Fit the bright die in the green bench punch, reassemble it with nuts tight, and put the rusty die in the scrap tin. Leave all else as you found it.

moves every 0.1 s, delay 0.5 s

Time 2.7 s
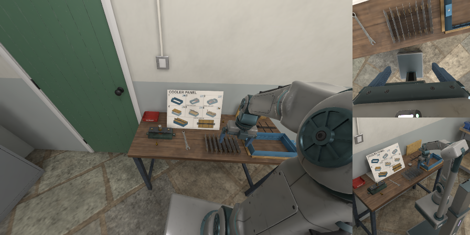C542 R571622336500600500598500481110e546521262

hold
B502500504
B506500514
B512500529
B519501545
R499500501 B524501557
B528502567
B531502572
B534502577
B534502577
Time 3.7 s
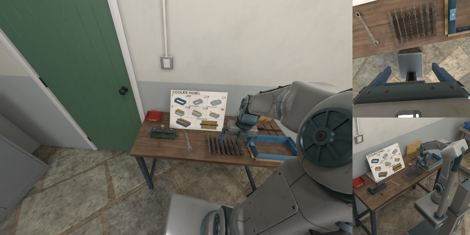C542 R571622336500600500598500481110e546521261

B533502578
B531502573
B528502564
R500500500 B523502553
B518501541
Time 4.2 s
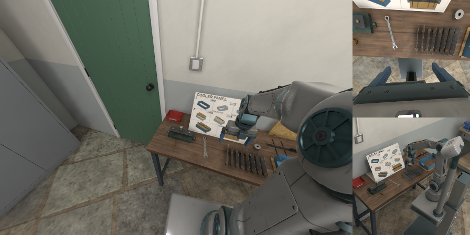C542 R571622336500600500598500481110e546521262

B511501526
B505501511
R501500499
hold
R501500500
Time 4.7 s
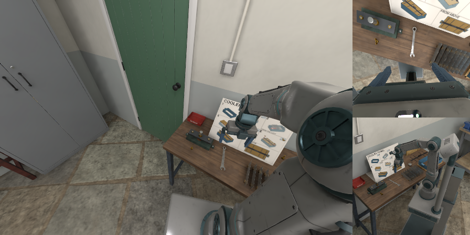C542 R571622336500600500598500481110e546521261

hold
hold
hold
R497500507500515500460 B500500500
R494501516500531500460
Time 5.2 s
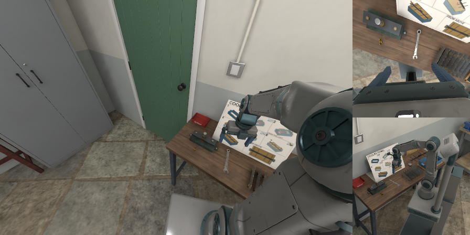C542 R571622336500600500598500481110e546521262

R490503527500544500460
R487505533500551500460
R485508536500554500461
R486511535500555500500
R487517533500555500500
R488522530501555500500
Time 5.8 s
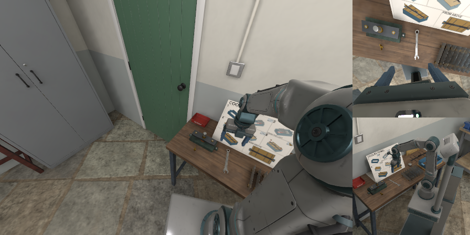C542 R570622339500600500592500461074e546522265

R490527526501555500500
R492531521501555500500
R495535515501555500500
R496536510500554500500
R498530505500548500500
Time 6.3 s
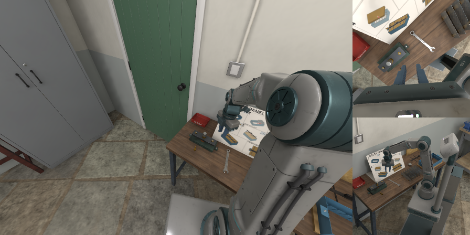C542 R563627356500600499522499402027e548525281

R499521502501540500500
R500510500501524499500
hold
hold
hold
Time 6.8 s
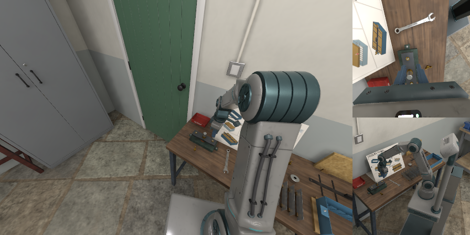C542 R560644366500600500431500427027e545531297

R503515501500500501500
R505529504
R506531505
R505522505500500500500
R503514502
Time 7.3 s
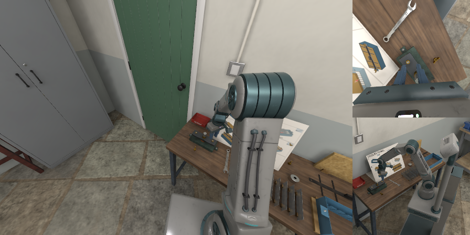C542 R559649367501600500409501458027e542533301

R502510501
R501505500
hold
R500500500
R500500500500500500474
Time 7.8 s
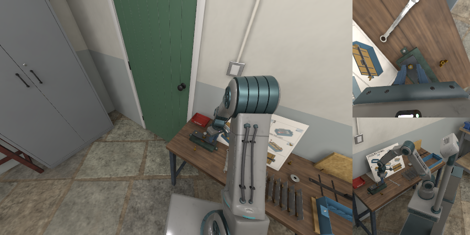C542 R561660368500600500409500458027e544538309

hold
hold
hold
hold
hold
R500500500500478500500
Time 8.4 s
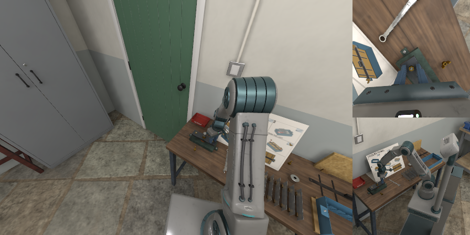C542 R562663369500600500409500458013e544540311

R500500500500456500500
R500500500500444500500
R500500500500444500500
R500500500500444501500
R500500500500444501500
R500500500500444501500
R500500500501444500500e521501496
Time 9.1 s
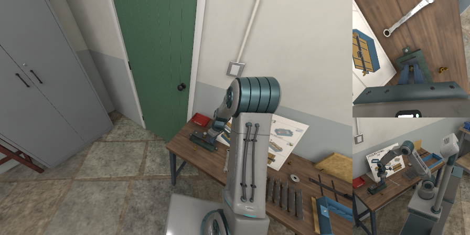C542 R562663369500600500426500433012e546539310

R500500500501444500500
R499500500500444501500
R499500500500444501500
R499500500500443500500
R500500499500444500500
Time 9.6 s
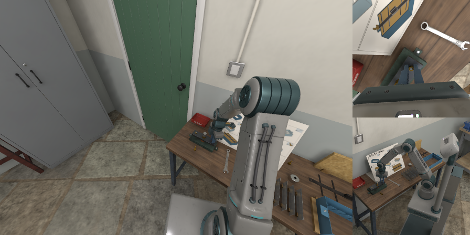C542 R562663369500600500517500401012e555539309

R500500499500444500500
R500500499500444501500
R500500499500444501500e523506497
R499500499500444500500
R499500499500444500500
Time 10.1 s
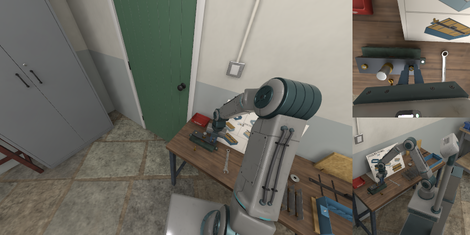C542 R562663369500600500592500462012e565540307

R499500499500444501500
R499500500500444501500
R499500500500444501500e524511497
R500500500500444500500
R499500500501444500500
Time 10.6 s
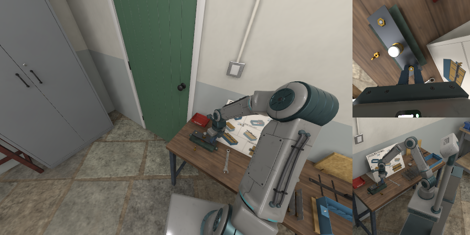C542 R562663369500600500582500557012e575543306

R499500500501444501500
R499500500500443501500
R499499500500443501500e525517498
R499499500500444501500
R499499500501444501500
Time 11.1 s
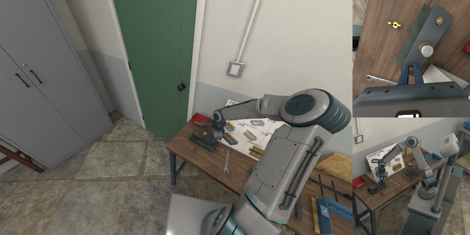C542 R562662369500600500495500600012e585548305

R499499500501444501500
R499499500501447501500
R499499500500463500500
R499499500500482500510
R499499500500494500500
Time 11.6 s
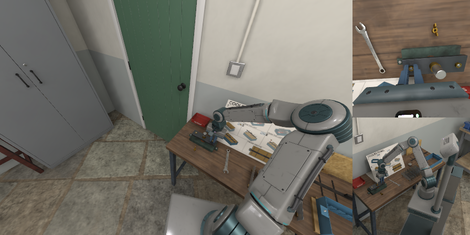C542 R562663368500600499413500549012e597555304

hold
R500501500
hold
hold
hold
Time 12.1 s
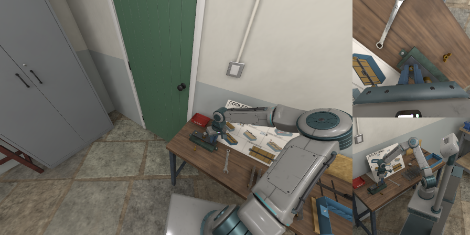C542 R562663368500600500403500477014e603561303

R500500500500523500500e496495500
R500500500500547500500
R500499500500558500500
R500499500500558500500
R500500500500559500500
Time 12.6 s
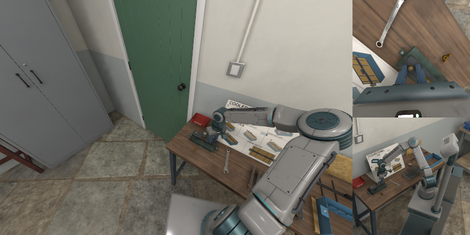C542 R562662369500600500403500476022e603562304

R500500500500559500500e480486501
R500500500500558500500
R500500499499558500500
R500500500499559500500
R500500500500559500500
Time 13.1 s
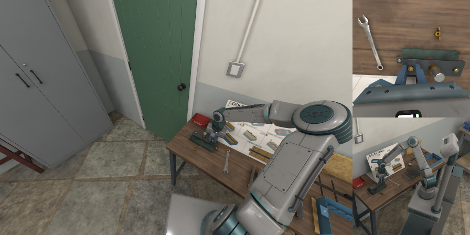C542 R562663369500600500417500556022e597555304

R501499500500559500500
R500499500500558500500
R500500500499558500500e481492503
R500500500499558500500
R501500500499559499500
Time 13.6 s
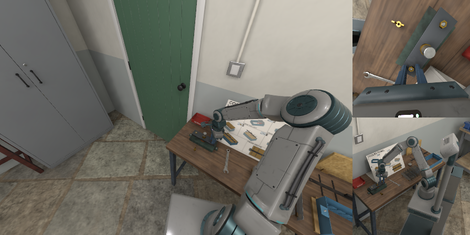C542 R562662369500600500497500600022e586548305

R500500500500559499500
R500500500500558500500
R500500499500558500500e484496501
R500500500500558500500
R500499500500559500500
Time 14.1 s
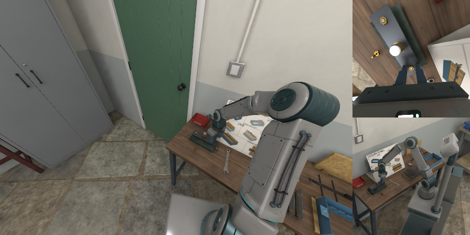C542 R562663369499600500590501543022e574543306

R500499500500559500500
R500500500499558500500
R500500500499558500500
R501500500500558500500
R500500500500559499500
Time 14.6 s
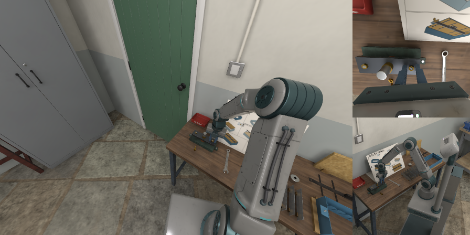C542 R562662369500600500582500443022e564540307

R500500500500559499500
R500500500500558500500e485500502
R501500500500558500500
R501500500500558500500
R499500500500555500478
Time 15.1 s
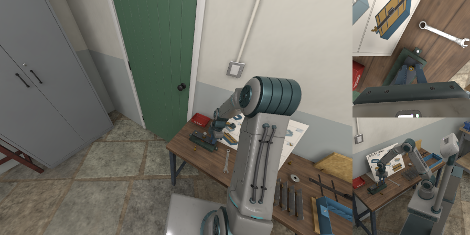C542 R562662369500600500492500400022e554539309

R499500499500535500500
R501500499500514500500
hold
R500500500500496500500
R500500500500476500500
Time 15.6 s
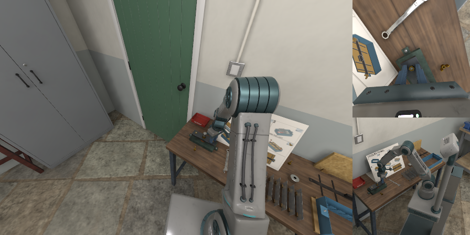C542 R562662369500600500410500457022e545540310

R500500500500454500500
R500500500500442500500
R501500500500440500500e521499496
R501500500500441500500
R501500500500441500500
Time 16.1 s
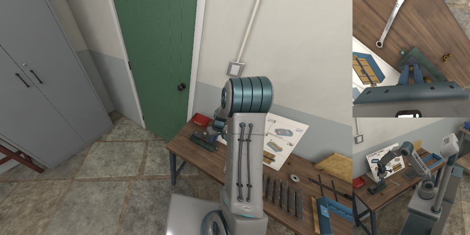C542 R562662369500600500403500476012e542540311

R501500500500441500500
R501500500500440500500
R501500500500440500500
R501500500500440500500e522501497
R500500500500441501500
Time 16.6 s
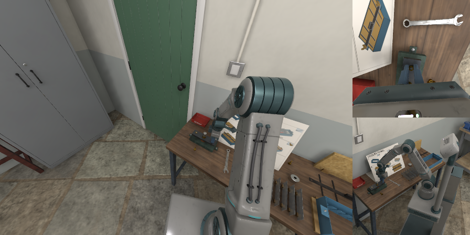C542 R562662369500600500473500404012e551539309

R500500500500441501500
R500500500500441500500
R500500500501440500500
R500500500501440500500
R500500500500440500500
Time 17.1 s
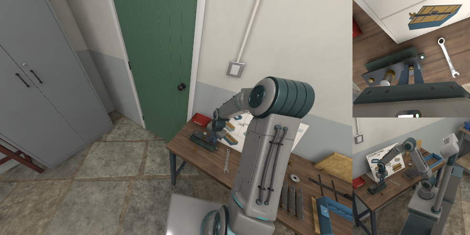C542 R562662369500600500572500430012e560540308

R500500500500441500500e524508497
R500500500500441500500
R500500500500441501500
R500500500500440501500
R500500500500440501500
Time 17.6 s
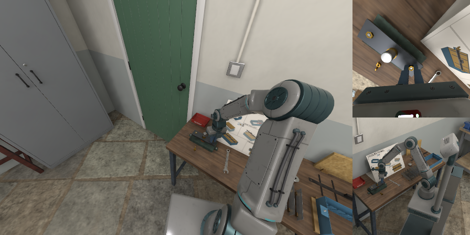C542 R562662369500600500596500529012e570541306

R500500500500440500500
R500500500500441500500
R500500500500441501500e525515497
R500500500500440501500
R500500500501440501500
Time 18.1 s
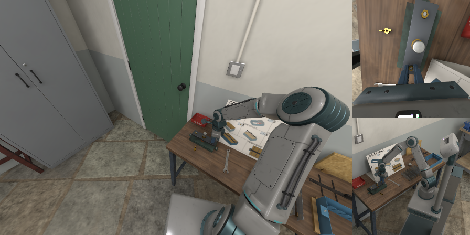C542 R562662369500600500521500598012e582546305

R500500500501440500500
R500500500500441500500e523519498
R500500499500441500500
R500500499500444501500
R500500500500461501500
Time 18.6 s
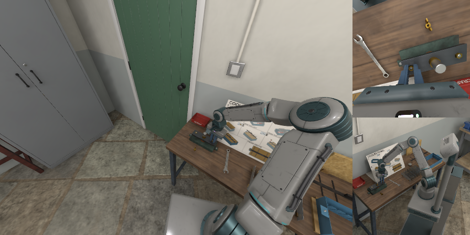C542 R562662369500600500432500573012e594553304

R500500500500481501510
R500500500500493500500
hold
hold
hold
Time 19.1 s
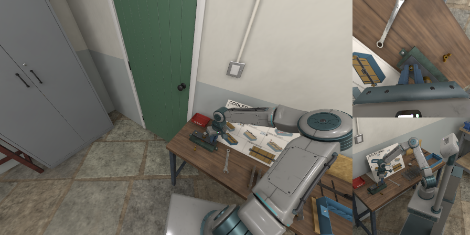C542 R562662369500600500405500470012e604562303

hold
R500500500500524500500
R500500499500547500500e488486500
R500499499500558500500
R500500500499559500500
R500500500499559500500
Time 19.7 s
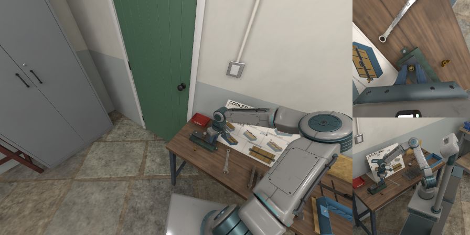C542 R562662369500600500408500460022e606564303

R500500500500558500500
R500499500500558500500
R500499500500559500500e479486502
R500500500499559500500
R500500499499559500500
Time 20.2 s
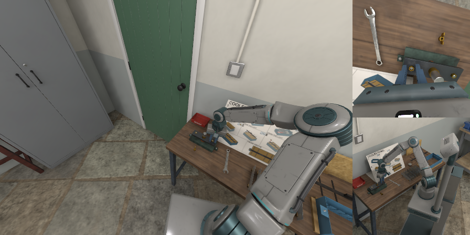C542 R562662369500600500409500542022e599557304

R500500500500558499500
R500500500500558499500
R500500500499558500500e480492502
R500499500499559500500
R500500500500559500500
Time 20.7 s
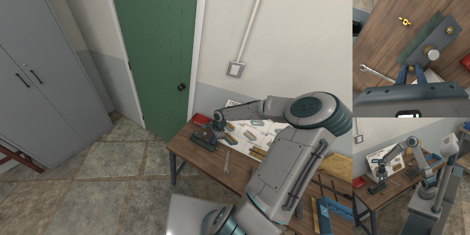C542 R562662368499600500481500598022e588549304

R500499500500558500500
R500500500499558500500
R500500500499559500500e482496503
R500500500500559499500
R501499500500558499500
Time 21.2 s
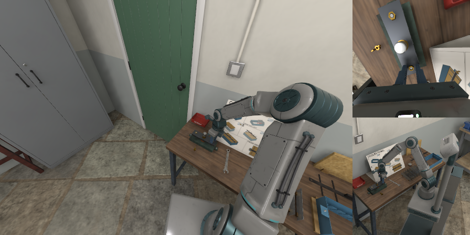C542 R562662369500600500582500557022e576543306

R500500500500558500500
R500500500500558500500
R500500500500559500500
R500500500500559500500e485498503
R500500500500558500500
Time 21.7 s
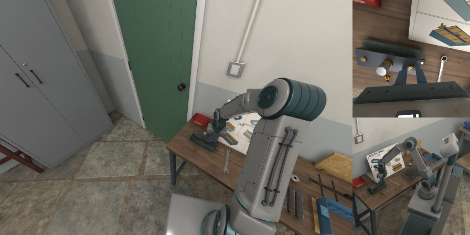C542 R562662369500600500590500457022e566540307

R500500500499558500500
R499500500499558500500
R500500500500558500500
R501500500500559500500
R500500500500555500478
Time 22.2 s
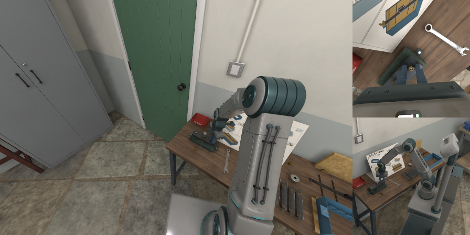C542 R562662369500600500508500400022e556539308

R500500500500535499500
R500500500500514499500
hold
R500500500500496500500
R500500500500476500500
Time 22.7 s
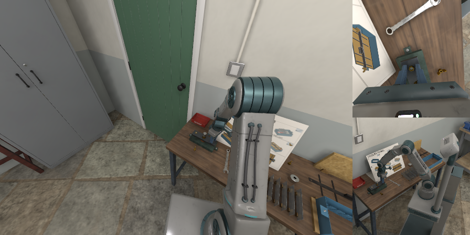C542 R562662369499600500418499443022e547539310

R500500500500455500500e518499496
R500500500500443500500
R500500500500441501500
R500500500500442501500
R500500500500442500500
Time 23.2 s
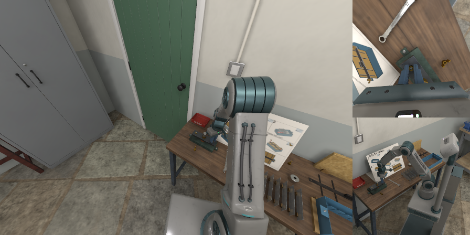C542 R562662369500600500408500460012e543540311

R500500500500442500500
R500500500500441501500
R500500500500441501500
R500500500501441500500
R500500500501442500500e522502497
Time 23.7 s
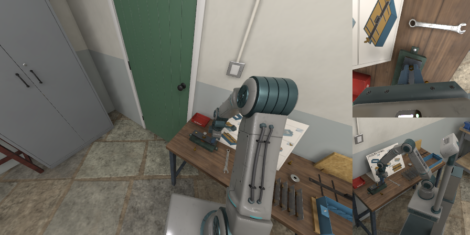C542 R562662369500600500487500401012e552539309

R500500500500442500500
R500500500500442501500
R500500500500441501500
R500500500500441500500
R500500500500442500500
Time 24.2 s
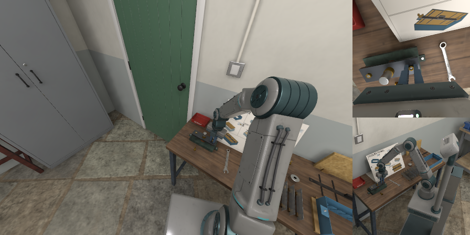C542 R562662369500600500580500440012e561539307

R500500500500442500500
R500500500501441501500
R500500500501441501500e525510496
R500500500500442500500
R500500500500442500500
